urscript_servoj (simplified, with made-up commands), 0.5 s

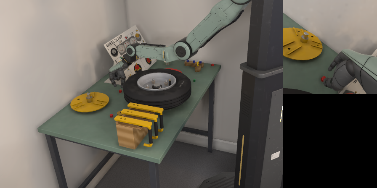R joints -28 37 49 8 -50 -13, 708 374 790, 0 0 -100, 79 61 0, 16, tips 19 32 149, 20 80 151, 8 53 89, -13 49 79. Torso joints 669. Base. Camera -956 907 1647, 82 -33 -47, -42 -91 -8
servoj([-0.4829, 0.6466, 0.8529, 0.1323, -0.8686, -0.2251])
rq_move(220)
set_thumb([0.019, 0.032, 0.149])
set_index([0.020, 0.080, 0.151])
set_middle([0.008, 0.053, 0.089])
set_ring([-0.013, 0.049, 0.079])
set_torso([0.669])
set_base([0.000, 0.000, 0.0000])

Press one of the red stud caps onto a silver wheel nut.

servoj([-0.4815, 0.6442, 0.8414, 0.1347, -0.8501, -0.2289])
rq_move(221)
set_thumb([0.020, 0.032, 0.149])
set_middle([0.008, 0.053, 0.090])
set_ring([-0.013, 0.049, 0.080])
set_base([0.000, 0.000, -0.0001])
